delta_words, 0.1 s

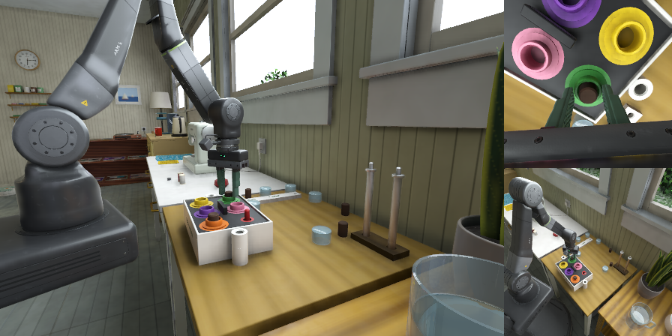R -70 204 717, 0 100 0, -88 0 48, 36. Base. Camera 298, 0 19 98, 100 1 0

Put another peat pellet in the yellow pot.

R up 3 tipaway 0 B500500500
